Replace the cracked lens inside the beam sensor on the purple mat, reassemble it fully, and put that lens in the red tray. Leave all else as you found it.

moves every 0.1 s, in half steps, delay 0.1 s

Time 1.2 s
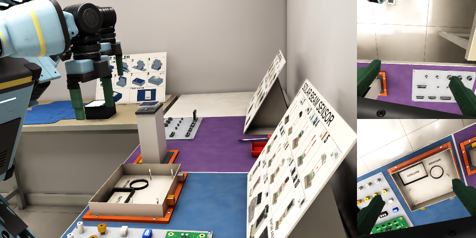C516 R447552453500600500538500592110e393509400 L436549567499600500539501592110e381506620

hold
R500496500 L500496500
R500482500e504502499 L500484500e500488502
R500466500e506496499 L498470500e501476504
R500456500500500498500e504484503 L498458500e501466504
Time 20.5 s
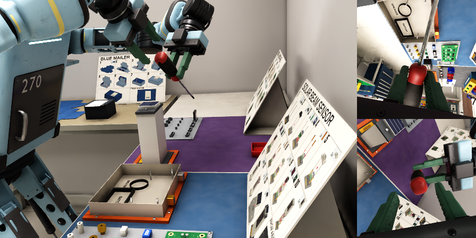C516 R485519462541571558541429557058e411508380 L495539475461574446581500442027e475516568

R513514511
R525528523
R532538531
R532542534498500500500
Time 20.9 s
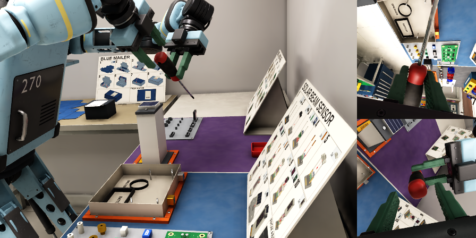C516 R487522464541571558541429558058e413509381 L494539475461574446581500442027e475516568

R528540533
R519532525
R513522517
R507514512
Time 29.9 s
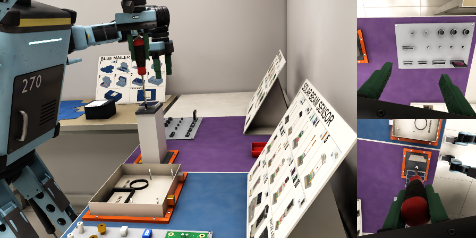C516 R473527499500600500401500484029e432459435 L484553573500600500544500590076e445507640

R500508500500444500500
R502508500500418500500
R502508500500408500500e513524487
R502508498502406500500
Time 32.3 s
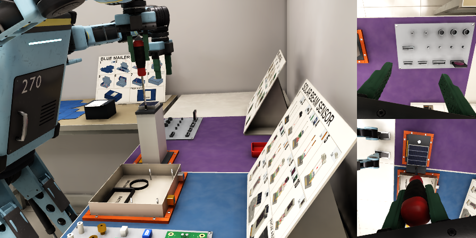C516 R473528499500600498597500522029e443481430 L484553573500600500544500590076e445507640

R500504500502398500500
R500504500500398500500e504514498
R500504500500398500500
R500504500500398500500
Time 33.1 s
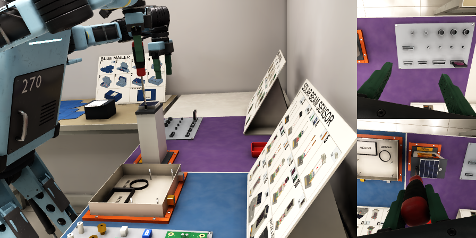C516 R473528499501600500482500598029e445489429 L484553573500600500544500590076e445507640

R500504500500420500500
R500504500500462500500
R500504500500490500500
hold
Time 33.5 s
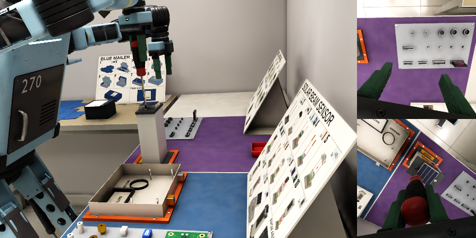C516 R473528499501600501441500581029e445491429 L484553573500600500544500590076e445507640

hold
R500494500
R500484500500508500500e494474502
R500484500500544500500e488460499
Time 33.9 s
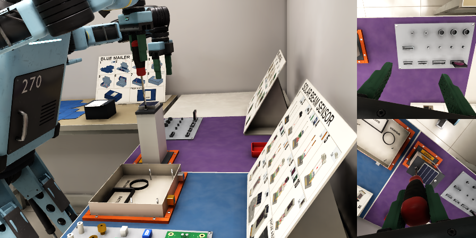C516 R473527499501600501441500581029e445491429 L484553573500600500544500590076e445507639

R500492500500584500500e490466502
R500496500500602500500e492476500
R500498500500606502500
R502498500500606500500
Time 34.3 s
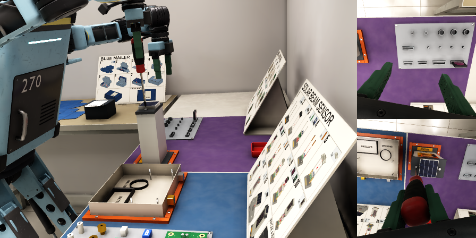C516 R473526499501600499499501600029e443483429 L484553573500600500544500590076e445507639

R500498500500604500500
R500500498502606500500e492476502
R500500500502606500500
R500500500500606500500
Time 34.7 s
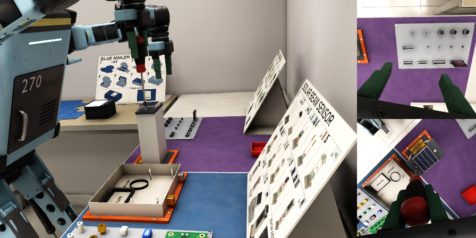C516 R473525499501600499572500569029e442479430 L484553573500600500544500590076e445507640

R500500500500606502500
R500498500500606500500e488474503
R498500500500604500500
R498500500500602500500
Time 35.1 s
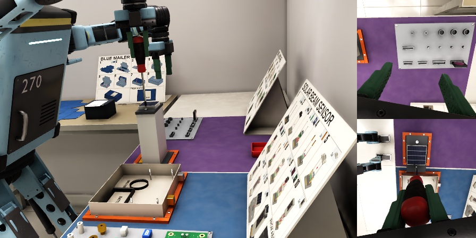C516 R473525499500600499600500506029e440474430 L484553573500600500544500590076e445507640

R500500500500602500500
R500500500500604500500
R500500500500604500500
R500500500500604500500
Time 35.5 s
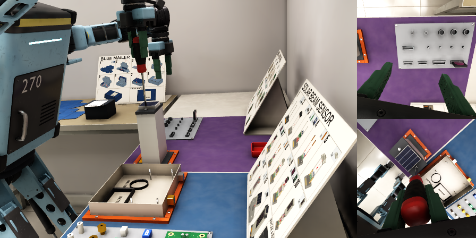C516 R473525499499600499574500433029e438470431 L484553573500600500544500590076e445507640

R500498500500606500500
R500498500500606500500
R500500500500606500500
R500502500500606500500e481468513
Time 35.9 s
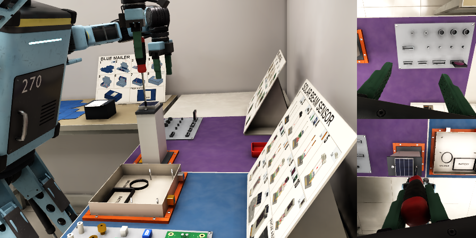C516 R473525499499600500493500400029e435464433 L484553573500600500544500590076e445507640

R500502500500606500500
R500502500500606500500
R500502500500600502500
R500500500500564502500
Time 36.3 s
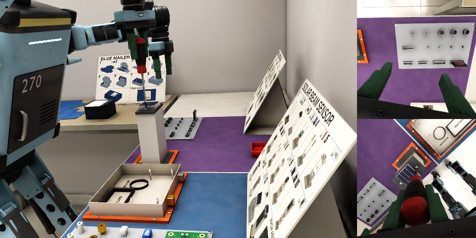C516 R473526499500600501430500429029e431458436 L484553573500600500544500590076e445507640

R500500500500524500500
hold
hold
R502508500500500500500
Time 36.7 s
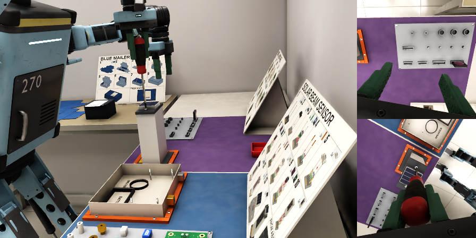C516 R473526499500600501412500452029e429456437 L484553573500600500544500590076e445507640

R502516500500494500500
R500514500500456500500
R500508500500414500500
R500506500500396500500e517528485
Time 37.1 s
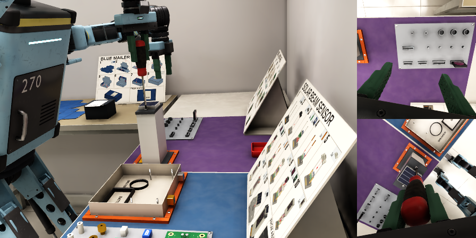C516 R473528499499600501426500433029e431458436 L484553573500600500544500590076e445507640

R500506498502394500500
R500506498502392500500
R500506500500392500500
R500506500500394500500
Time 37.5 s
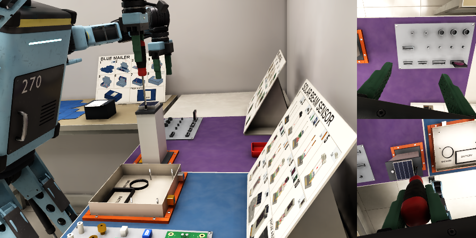C516 R473528499499600500497500400029e435464433 L484553573500600500544500590076e445507639

R500506500502394500500e513526489
R500506498502392500500
R500506500500392500500
R502506500500392500500
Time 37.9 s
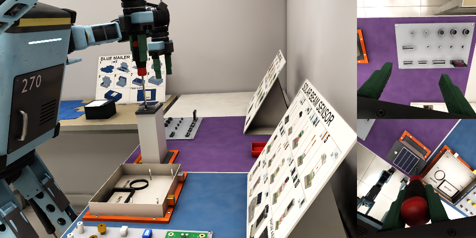C516 R473528499499600499570500429029e438470431 L484553573500600500544500590076e445507640

R502506500500394500500
R500506500500394500500e510526492
R500506500500394500500
R502506500500392500500e508522496
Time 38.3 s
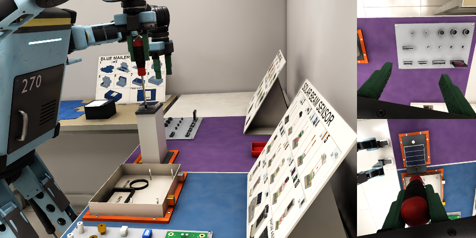C516 R473528499500600498600500501029e440476430 L484553573500600500544500590076e445507640

R502506500500392500500
R502506500500392500500
R500506500500394500500
R500506500500394500500e506520494
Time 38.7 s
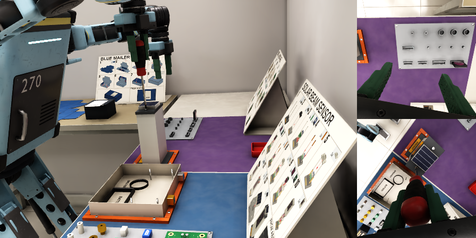C516 R473528499501600498568501573029e442480430 L484553573500600500544500590076e445507639

R502506500500392500500
R502506500500392500500
R500506500500392500500
R500506500500392500500e504518496
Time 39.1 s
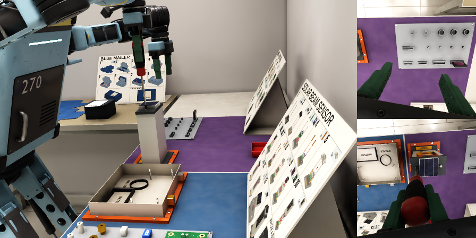C516 R473528499501600499494501600029e444485429 L484553573500600500544500590076e445508640

R500506500500400500500
R502506500500438500500
hold
R502506500500496500500
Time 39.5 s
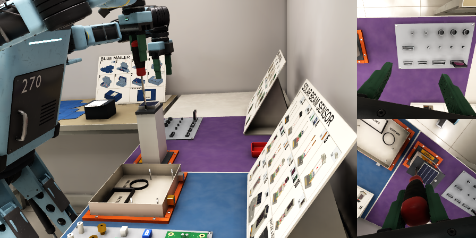C516 R473528499501600500441501581029e445488429 L484553573500600500544500590076e445507640

hold
hold
R500496500
R500486500500508500500
R500484500500544500500
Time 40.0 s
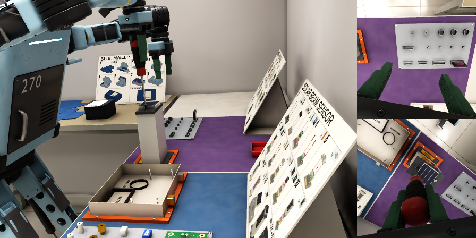C516 R473528499501600500440501580029e445488429 L484553573500600500544500590076e445507640

R500492500500584500500
R500496498500602500500
R500498500500606500500e492476500
R500498500502606500500
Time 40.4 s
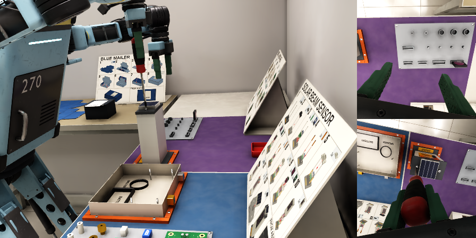C516 R473525499501600499489501599029e444485429 L484553573500600500544500590076e445507640

R500498500502604500500
R500498498500604502500
R500500500500606502500e490474500
R500500500500606500500
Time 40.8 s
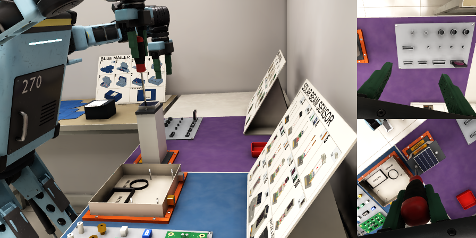C516 R473525499501600499556500583029e442480430 L484553573500600500544500590076e445507640

R500500500500606500500
R500502500500606500500
R500500500500606500500
R500498500500604500500e488474505
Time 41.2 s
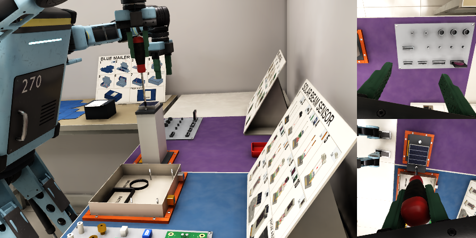C516 R473525499500600499600500506029e440475430 L484553573500600500544500590076e445507640

R498498500500606500500
R498500500500606500500
R500500502500606500500e486472509
R500500500500606500500
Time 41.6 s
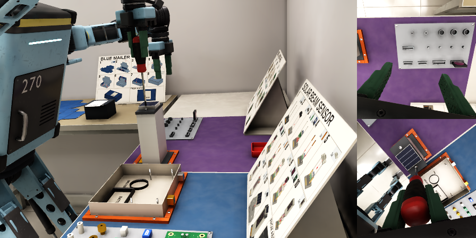C516 R473525499499600499573500432029e438470431 L484553573500600500544500590076e445507639

R500498500500606500500
R500500500500604500500
R502500500500604500500e481468513
R500500500500606500500
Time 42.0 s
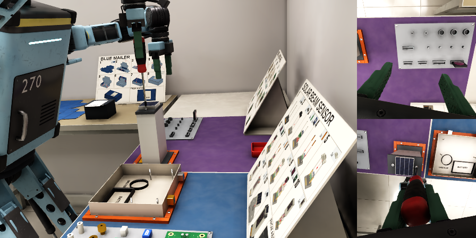C516 R473525499499600500511500401029e434464433 L484553573500600500544500590076e445507640

R500500500500606500500
R500502500500606500500
R500504500500598500500
R500504500500560500500
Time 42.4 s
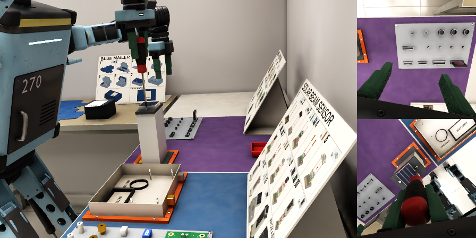C516 R473525499500600501436501423029e430457436 L484553573500600500544500590076e445507639

R500506500500520500500
R500510500
R500512500500494502500
R500510500500456500500e510512494
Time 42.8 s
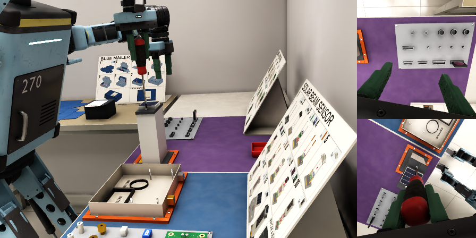C516 R473527499500600501412501452029e429455438 L484553573500600500544500590076e445507639

R500506500500414500500e515522487
R500506500500396500500
R500506498500394500500
R500506498502392500500
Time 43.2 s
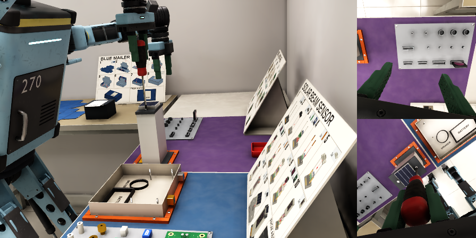C516 R473528499499600500449500414029e432459436 L484553573500600500544500590076e445507640

R500506498502392500500
R502506500500392500500e515528489
R502506500500392500500
R500506500500392500500
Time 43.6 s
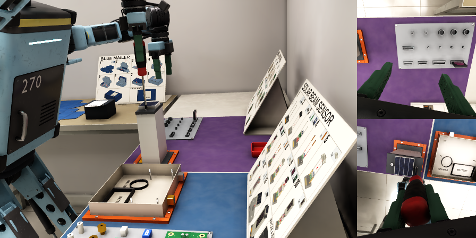C516 R473528499499600500527500404029e436466433 L484553573500600500544500590076e445507640

R500506498502392500500
R502506498502392500500e511526489
R502506500500394500500
R502506500500394500500
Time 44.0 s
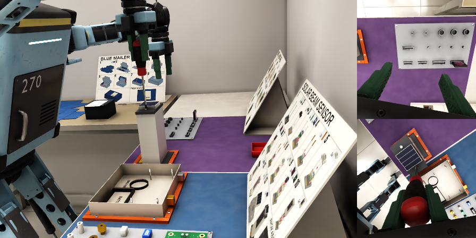C516 R473528499500600499588500453029e439472431 L484553573500600500544500590076e445507640

R502506500500392500500
R500506500500392500500
R500506500500392500500e508522494
R500506500500392500500
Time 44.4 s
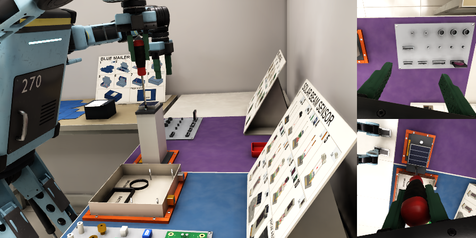C516 R473528499500600498595500531029e441478430 L484553573500600500544500590076e445507640

R502506500500394500500
R502506498500394502500
R502506498500394502500e506520496
R500506500500392500500
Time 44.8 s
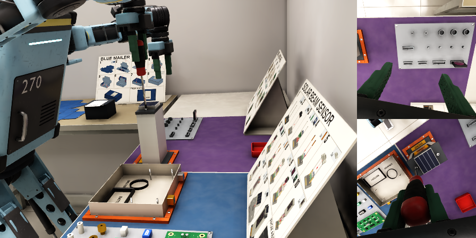C516 R473528499501600499543501590029e443482429 L484553573500600500544500590076e445507640

R500506500500392500500
R500506500500392500500
R502506500500400500500
R502506500500438500500
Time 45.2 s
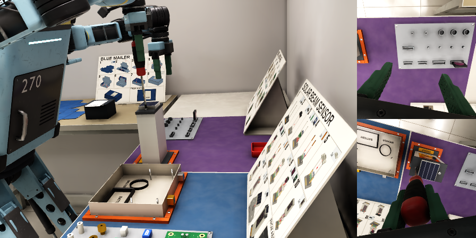C516 R473528499502600500474501597029e444486429 L484553573500600500544500590076e445507640

hold
R500506500500496500500
hold
R500504500
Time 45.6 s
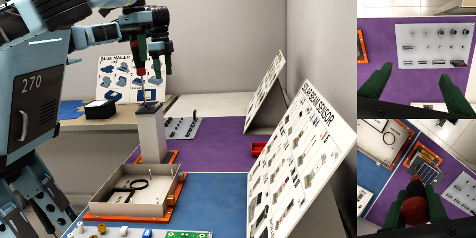C516 R473528499501600500440501580029e445488429 L484553573500600500544500590076e445507640

R502494498e496490496
R502486498500506500500
R500486500500544500500
R500492500500584500500
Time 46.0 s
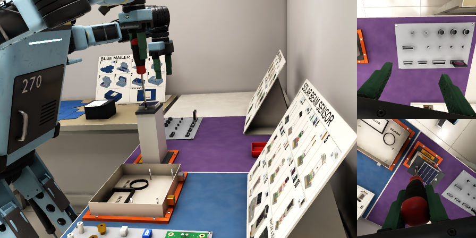C516 R473526499501600500442501581029e444486429 L484553573500600500544500590076e445507639

R500496500500602500500
R500496500500606500500
R500498500500606500500e492476502
R500500500502606500500
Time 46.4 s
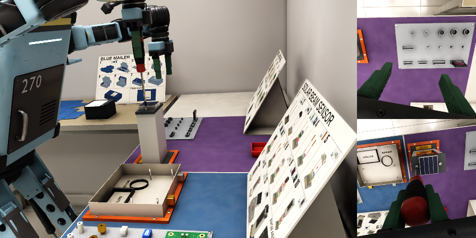C516 R473525499501600499510501600029e443483430 L484553573500600500544500590076e445507640

R500500500502606500500
R498500500500606502500e492478500
R500498500500606502500
R500500500500604500500
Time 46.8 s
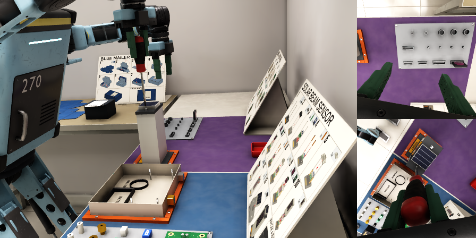C516 R473525499500600499585501553029e441478430 L484553573500600500544500590076e445507640

R500500500500606500500e488474503
R500500500500606500500
R500498500500606500500
R500500500500606500500
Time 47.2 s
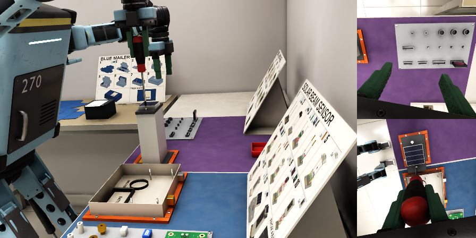C516 R473525499499600499597500476029e439473431 L484553573500600500544500590076e445507639

R500500500500604500500e486472507
R498500500500606500500
R498498500500606500500
R500500500500606500500
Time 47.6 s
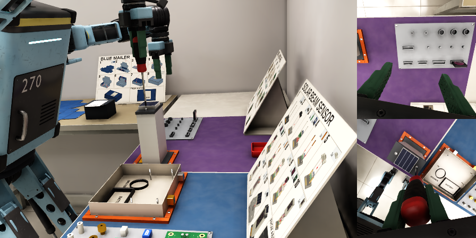C516 R473525499499600500549500413029e436467432 L484553573500600500544500590076e445507639

R502500500500606500500e483470513
R500500500500606500500
R500500500500606500500
R500500502500604500500
